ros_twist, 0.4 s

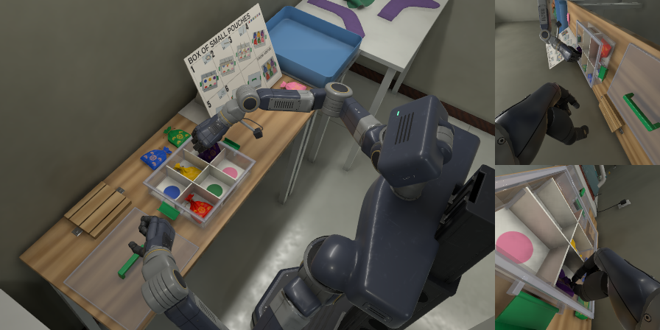R 618 -35 44, 42 5 -90, 8 99 8, 0, tips 14 36 125, 17 51 125, 6 43 69, -10 41 62, -21 40 56. L 495 359 192, 81 8 -58, -10 100 0, 24, tips 15 -20 124, 15 -74 126, 6 -43 74, -10 -40 66, -21 -39 60. Base. Camera 97 636 1086, 28 -54 -79, -83 -55 9

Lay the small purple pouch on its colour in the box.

right_twist: {linear: {x: 0.001, y: -0.001, z: 0.000}, angular: {x: 0.00, y: 0.00, z: 0.00}}
right_gripper: {position: 0.012}
right_thumb: {thumb_x: -0.001, thumb_y: -0.027, thumb_z: 0.001}
right_index: {index_x: -0.003, index_y: 0.036, index_z: 0.001}
right_middle: {middle_x: 0.000, middle_y: 0.000, middle_z: 0.010}
right_ring: {ring_x: 0.000, ring_y: 0.000, ring_z: 0.009}
right_little: {little_x: -0.001, little_y: -0.003, little_z: 0.006}
left_twist: {linear: {x: 0.000, y: 0.000, z: 0.000}, angular: {x: 0.00, y: 0.00, z: 0.00}}
left_gripper: {position: 0.024}
left_thumb: {thumb_x: 0.000, thumb_y: 0.000, thumb_z: 0.000}
left_index: {index_x: 0.000, index_y: 0.000, index_z: 0.000}
left_middle: {middle_x: 0.000, middle_y: 0.000, middle_z: 0.000}
left_ring: {ring_x: 0.000, ring_y: 0.000, ring_z: 0.000}
left_little: {little_x: 0.000, little_y: 0.000, little_z: 0.000}
cmd_vel: {linear: {x: 0.000, y: 0.000}, angular: {z: 0.000}}
